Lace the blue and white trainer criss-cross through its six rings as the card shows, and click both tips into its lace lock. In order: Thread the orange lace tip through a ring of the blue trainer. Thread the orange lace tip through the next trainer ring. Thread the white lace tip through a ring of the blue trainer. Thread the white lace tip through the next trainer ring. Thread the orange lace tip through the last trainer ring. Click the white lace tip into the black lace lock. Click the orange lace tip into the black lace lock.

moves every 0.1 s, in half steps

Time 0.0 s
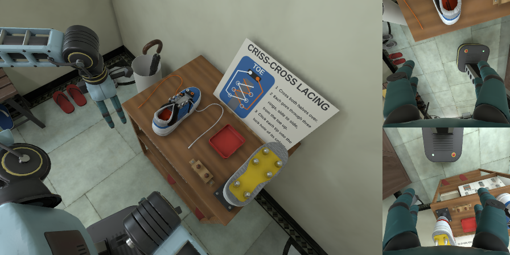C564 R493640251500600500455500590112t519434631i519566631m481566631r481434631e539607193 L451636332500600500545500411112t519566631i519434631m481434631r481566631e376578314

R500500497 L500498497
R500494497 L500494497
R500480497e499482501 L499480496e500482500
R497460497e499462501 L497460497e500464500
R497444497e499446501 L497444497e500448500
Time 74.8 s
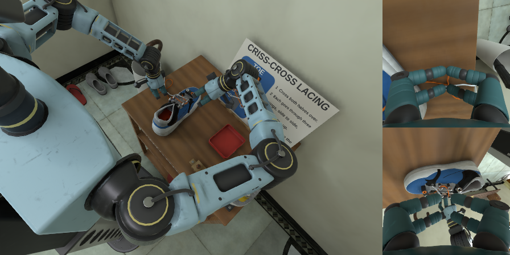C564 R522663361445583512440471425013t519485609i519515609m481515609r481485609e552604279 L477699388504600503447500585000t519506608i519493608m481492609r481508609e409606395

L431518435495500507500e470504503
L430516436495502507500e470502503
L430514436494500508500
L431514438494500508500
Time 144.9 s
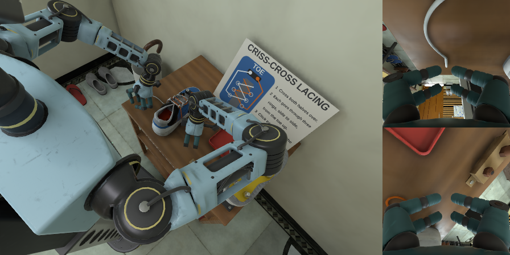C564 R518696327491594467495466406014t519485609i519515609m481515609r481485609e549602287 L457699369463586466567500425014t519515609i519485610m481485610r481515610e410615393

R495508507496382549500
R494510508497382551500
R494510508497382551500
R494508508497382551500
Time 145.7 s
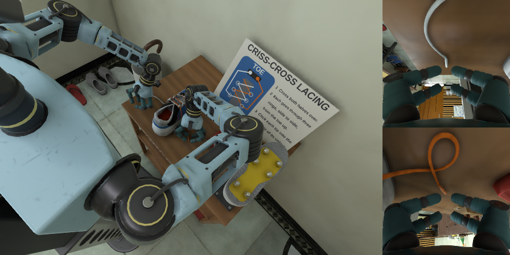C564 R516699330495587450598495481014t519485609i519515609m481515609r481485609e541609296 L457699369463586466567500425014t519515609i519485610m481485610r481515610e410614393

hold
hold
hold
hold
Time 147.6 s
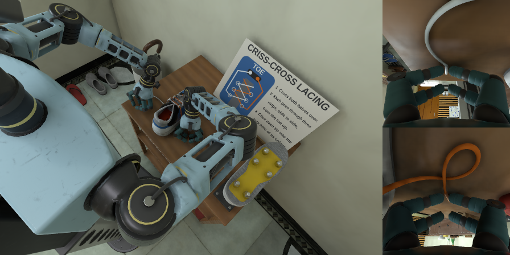C564 R515702330494586450599500488005t519490609i519511609m481511609r481489609e539612298 L457702369465586464571500430005t519511609i519489609m481490609r481510609e410616392

Rt500505500i500495500m500495500r500505500 Lt500495500i500505500m500505500r500495500
R499500499t500505500i500495500m500495500r500505500 Lt500495500i500505500
Rt500502500i500498500m500498500r500503500 Lt500499499i500502499m500502499r500498499
R499502499t500503498i500495497m500496497r500504497 Lt500498498i500504497m500504497r500496497
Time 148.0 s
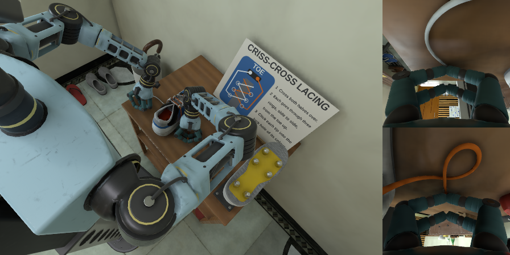C564 R515702330494586450599500488000t519495609i519506609m481507609r481493609e539612298 L457702369465586464571500429000t519506609i519494609m481493609r481507609e410616392

hold
Rt500503498m500495497r500504497 Lt500498499m500504497r500496497
Ri500495497m500495497r500504497 Lt500497499i500504498m500505497r500495497
Rt500504498i500494496r500505497 Lt500497498i500505497
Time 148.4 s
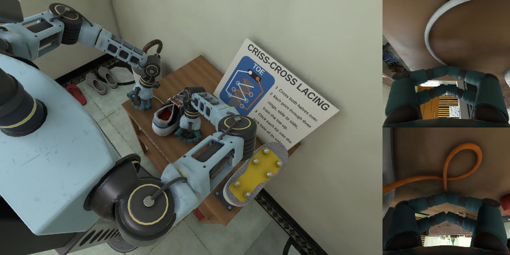C564 R515702330494587450599500488000t519495609i519506609m481506608r481494608e539612298 L457702369465586464571500429000t519506608i519494608m481494608r481506608e410616392

Rt500504497m500495496 Lm500506497r500494497
Ri500493495m500494496r500506496 Lt500496497i500506496m500506496r500494496
R500498497t500505497i500492495r500507496 L499496499i500507495m500507495r500493495
R500492497t500505496i500492494m500493495r500507495 L499488499t500495497
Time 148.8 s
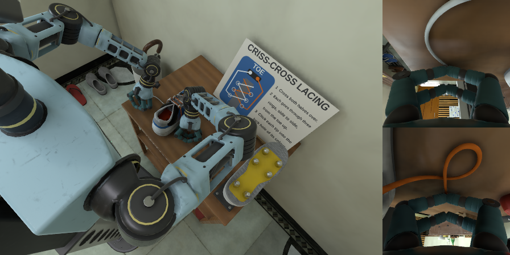C564 R515702330494587450599500488000t519495609i519506609m481506608r481494608e539612298 L457702369465586464571500429000t519506608i519494608m481494609r481506609e410616392

R501482499 L501478501500502497500t500495496i500508494m500508494r500492494
R503474500503500500500t500506495i500491493m500492494r500508494 L505470503500504492500
R507468505512496505500t500505497i500492495m500494496r500506496 L509464508501510480500t500494495i500509493m500509493r500491493
R515466511525490510500 L518462514502518466500
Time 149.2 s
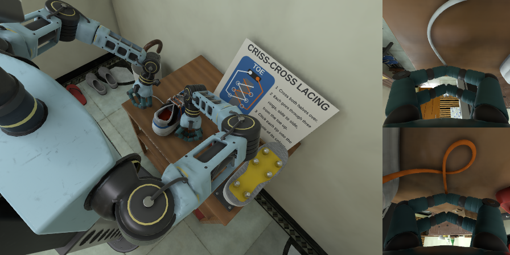C564 R515699331494587452599501489000t519495609i519506609m481506608r481495608e541609296 L458698370468588465569497428000t519506609i519494609m481495608r481505609e408614393

R523464517535486515500t500505496i500492494m500493495r500507495 L523462520502524458500i500510492m500510492r500490492
R529464520540484518500t500506495i500490492m500491494r500508494 L527462521503526452500t500493494i500511491
R528464523541482519500t500507494i500489490m500490492r500510492 L528462523503528449500m500511491r500489491
R527464521541482519500t500508493i500487489m500489491r500511491 L528462523503528449500t500492494i500512490
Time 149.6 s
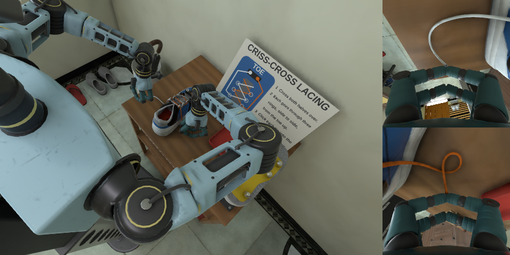C564 R519693334489595471599511499000t519495609i519506609m481505608r481495608e549604287 L463692374488595470555481418000t519506608i519494609m481495608r481505608e399610395

R528464523541482519500i500487488m500488490r500512490 L527464524503528449500m500512490r500488490
R528464523541484519500t500509493i500486488 L530464524503526449500t500492493i500513489r500488489
R528466526541484519500t500509492i500485487m500487489r500513489 L531466523503526449500t500491493i500514488m500513489r500487489
R524468527543484518500 L536468522501528451500
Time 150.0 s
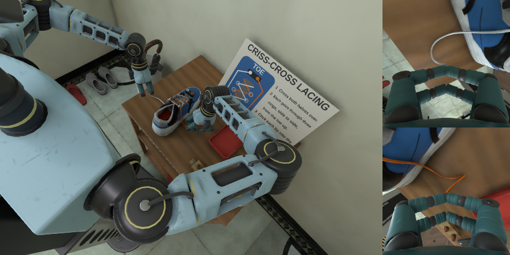C564 R524687339480598494597521513000t519495609i519506610m481505608r481495608e554601276 L469686378512595471533469411000t519505608i519494609m481495608r481505608e390608395

R521470530543484518500t500510492i500485486m500487488r500513488 L537472523501528451500
R518472532543484518500 L541476522503528449500
R516474536541482519500 L544476522502526448500
R512478540543482518500 L547480520502526448500
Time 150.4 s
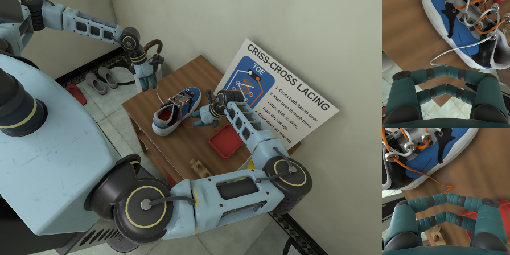C564 R527682345470594515592525529000t519495609i519506610m481505608r481495608e556602267 L476681382534589468507464407000t519505608i519494609m481495608r481505608e385608394

R508482542543482518500 L551482521502526448500
R505484544543484518500 L554486519503528449500
R500486545543484518500 L558488518503528449500i500515487m500513488r500486488
R497488548543484518500 L561490515503528449500
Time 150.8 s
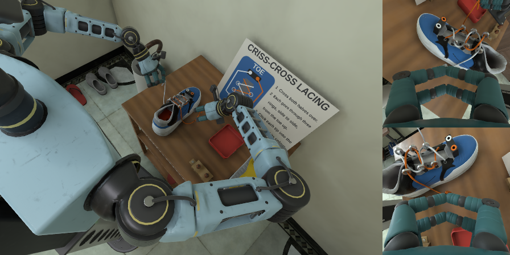C564 R528679354458584533586526545000t519495609i519506610m481505608r481495608e556606263 L486678385552576461481466408000t519505608i519494609m481495608r481505608e385613393

R494490551544484520500 L564490515502526448500
R493492555543484521500 L563492514502526448500
R490492555544484520500 L563494511503524449500
R488494553543482518500 L563500505504524453500
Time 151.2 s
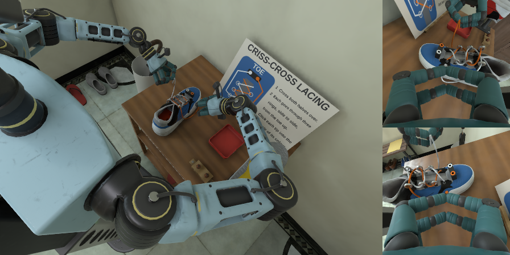C564 R527677363445568548578522559000t519495609i519506610m481505608r481495608e554614265 L497677388566558452458476413000t519505608i519494609m481495608r481505608e392621390

R487498552537486515500 L562506498503518465500
R483506550526490511500 L562516488
R480512544517494507500 L556520482500504492500
R478516536508498503500 L545522479500500497500
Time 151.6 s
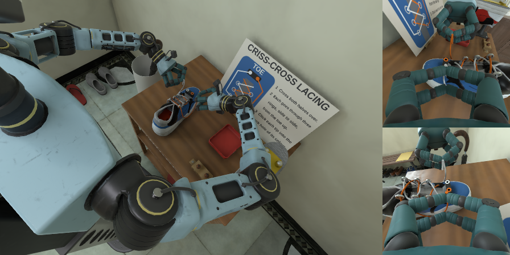C564 R525677371437556554572517567000t519495609i519506610m481505608r481495608e549622271 L507678387570548447448484416000t519505608i519494609m481495608r481505608e402628387

R483514523t500508493i500486487m500488490r500512490 L531516483
R488508511t500507494i500487489m500489492r500510492
Rt500505497i500491493m500494496r500506496
Rt500504497i500492493
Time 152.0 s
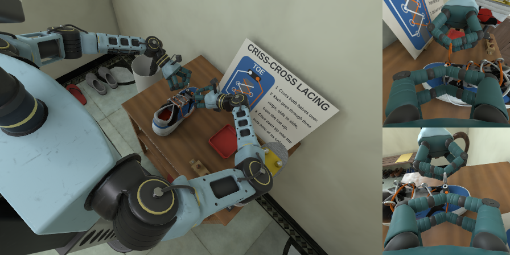C564 R523679376436554555571516568000t519495609i519506610m481505609r481495608e547624274 L512681385570548447448484416000t519505608i519494609m481495608r481505608e406629386

hold
hold
L507502493
L512506489
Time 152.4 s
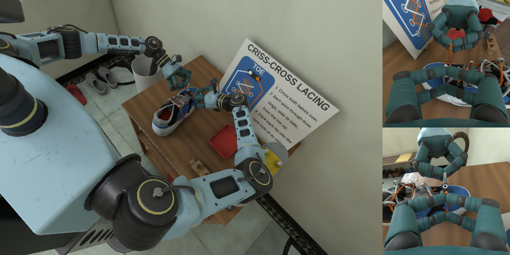C564 R523679376436554555572516568000t519495609i519506609m481505609r481495609e547624274 L512681385570548447448484416000t519505608i519494609m481495608r481505608e407629386

L512506489
L505506493
L499504499
L496504501
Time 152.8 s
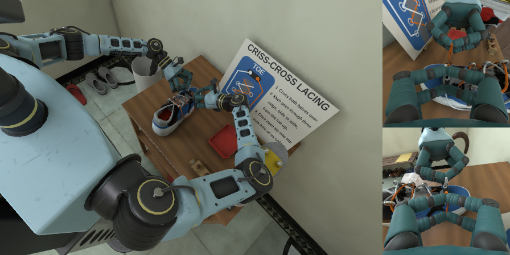C564 R523679376436554555572516568000t519495609i519506609m481505609r481495609e547624274 L514682384570548447448484416000t519505608i519494609m481495608r481505608e408630385

hold
hold
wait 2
L496500498
hold
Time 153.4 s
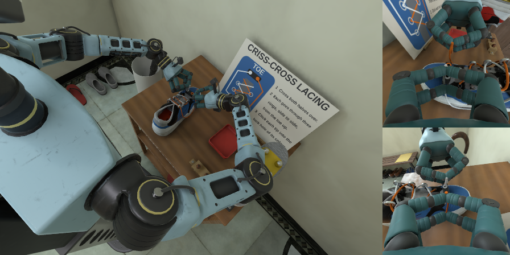C564 R523679376436554555572516568000t519495609i519506609m481505609r481495609e547624274 L514683384570548447448484416000t519505608i519494609m481495608r481505608e408630385

L496502498
L497502500
hold
hold
L497500497
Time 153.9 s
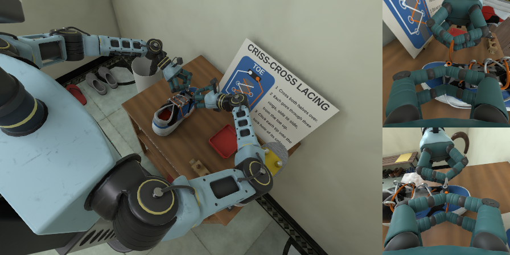C564 R523679376436554555572516568000t519495609i519506609m481505609r481495609e547624274 L513683384570548447448484416000t519505608i519494609m481495608r481505608e408631385

hold
hold
hold
hold
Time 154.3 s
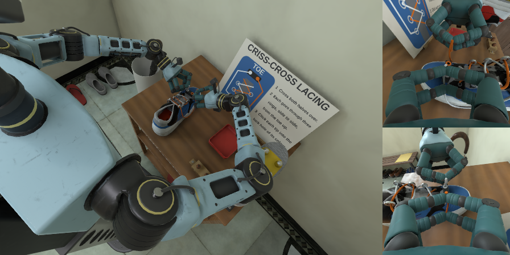C564 R523679376436554555572516568000t519495609i519506609m481505609r481495609e547624274 L513683384570548447448484416000t519505608i519494609m481495608r481505608e408631385

hold
L499500499503500500500
L499500499510500496500
L496498498519500494500
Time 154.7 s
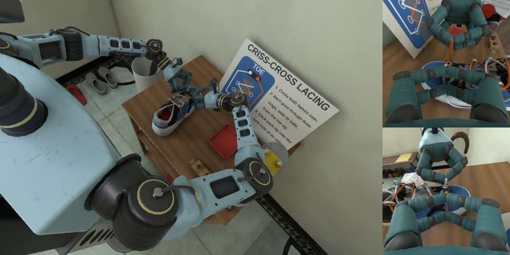C564 R523679376436554555572516568000t519495609i519506609m481505609r481495609e547624274 L513684384570549448448486416000t519505608i519494609m481495608r481505608e408631385

L494498500523500493500
L494498500526502493500
L494500500523502493500e485490508
L496500498519500494500
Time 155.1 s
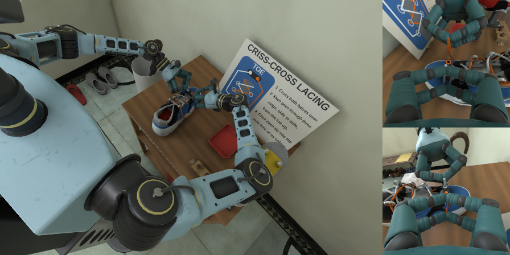C564 R523679376436554555572516568000t519495609i519506609m481505609r481495609e547624274 L513684384573552455447502415000t519505608i519494609m481495608r481505608e404630386

L497502500
L499504499504500499500
L499506499503502500500
L499508499
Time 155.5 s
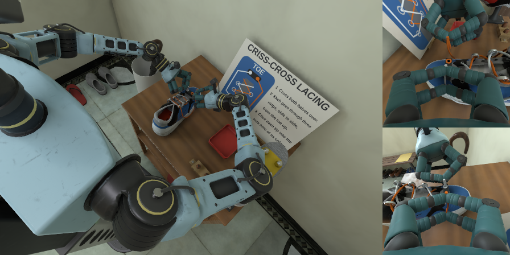C564 R523679376436554555572516568000t519495609i519506609m481505609r481495609e547624274 L513684384573553457447505415000t519505608i519494609m481495608r481505608e403629386

L497508500501504501500e510510494
L497508500501504504500e512512492
L497510500501506504500t500491493e513514491
L497512500e512514489
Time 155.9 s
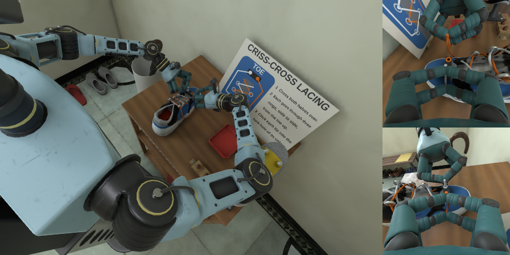C564 R523679376436554555572516568000t519495609i519506609m481505609r481495609e547624274 L513685385571555456445505417000t519505608i519494609m481495608r481505608e404630386

L499512499501504501500e511516488
L500512497e509514489
L500510497e509510492
hold
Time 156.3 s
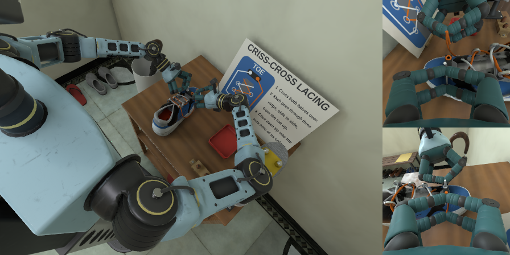C564 R523679376436554555572516568000t519495609i519506609m481505609r481495609e547624274 L513686385570555455444505418000t519505608i519494609m481495608r481505608e405632384

hold
hold
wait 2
L499500499t500493494i500512488m500511490r500489490
L499498499t500500498i500504494m500503496r500497496
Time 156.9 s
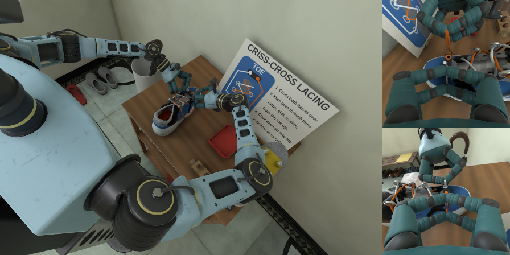C564 R523679376436554555572516568000t519495609i519506609m481505609r481495609e547624274 L513687385570555455444505418000t519505608i519494609m481495608r481505608e405632384

Lt500507501i500495499m500493500r500507500
L500496497t500510502i500492500m500491501r500509501
Lt500508502
L497496497r500507501
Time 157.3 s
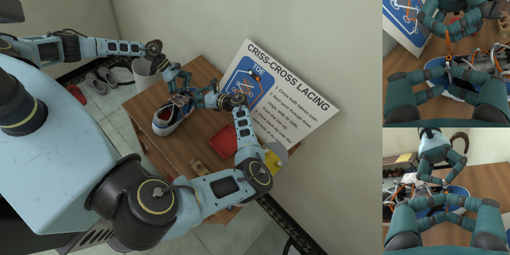C564 R523679376436554555572516568000t519495609i519506609m481505609r481495609e547624274 L513686385570555455444505418009t519513609i519488609m481488609r481511608e405632384

L497492497r500506501
L496486498r500505502
L499480499499496501500i500499500
L500476497496494504500r500500501
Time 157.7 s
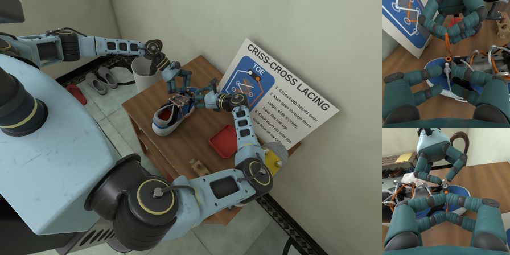C564 R523679376436554555572516568000t519495609i519506609m481505609r481495609e547624274 L512685385570555456444505417013t519515609i519486609m481486609r481517609e404631385

L504476496493490504500r500498500
L506478495493490504500
L504484496
hold
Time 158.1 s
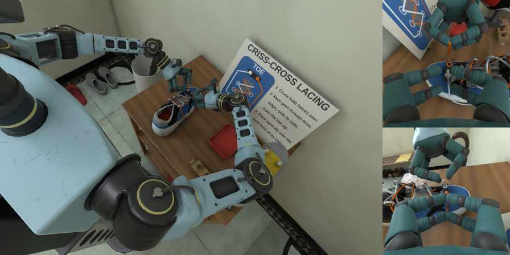C564 R523679376436554555572516568000t519495609i519506609m481505609r481495609e547624274 L513681384571556457448500414013t519515609i519485609m481486609r481515609e403630386

L499496499
hold
hold
L500500497t500495500i500505500m500505500r500495500
L500500494
